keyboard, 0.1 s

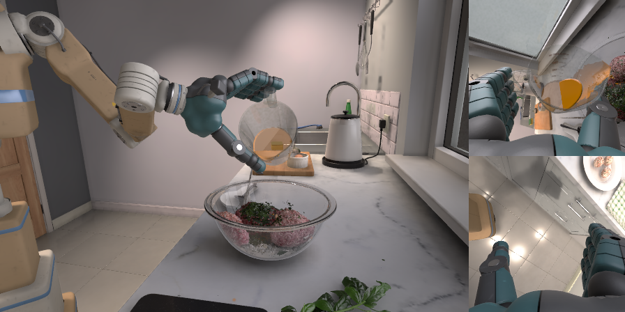R -673 143 91, 42 90 -11, 35 -27 -90, 156, tips 0 -96 181, 43 93 184, 14 93 184, -14 93 184, -43 93 184. L 55 74 628, 88 31 35, -14 89 -43, 153, tips 0 100 178, 43 -79 184, 14 -79 184, -14 -79 184, -43 -79 184. Camera 351, -1 23 97, 100 4 0

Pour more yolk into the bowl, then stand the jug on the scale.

L> d3 w5 i1 x15
